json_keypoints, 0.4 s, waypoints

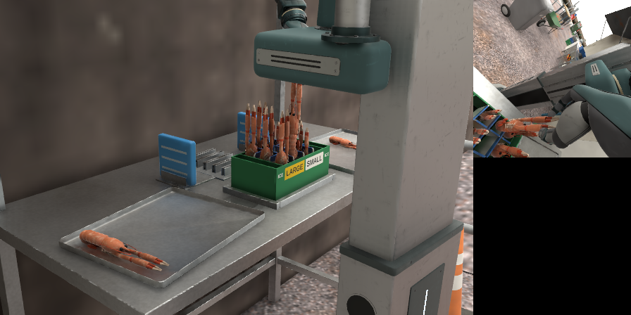R 289 -122 304, 5 37 -93, -100 4 -3, 14, tips 16 27 124, 15 66 125, 6 44 63. Base. Camera -535 859 522, 69 -65 -32, -68 -73 0
{"arm": {"points": [283.5, -166.4, 415.3, 306.0, -123.0, 304.5, 272.3, -121.5, 303.3], "thumb": [15.6, 26.5, 123.9], "index": [15.1, 66.0, 125.0], "middle": [6.4, 44.5, 63.0]}, "base": [0.0, 0.0, 0.000]}

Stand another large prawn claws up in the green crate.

{"arm": {"points": [283.7, -166.6, 348.9, 299.8, -123.0, 237.8, 279.4, -122.1, 237.1], "thumb": [16.7, 37.3, 121.2], "index": [17.0, 54.7, 122.0], "middle": [6.3, 44.5, 63.0]}, "base": [-0.1, 0.0, 0.000]}
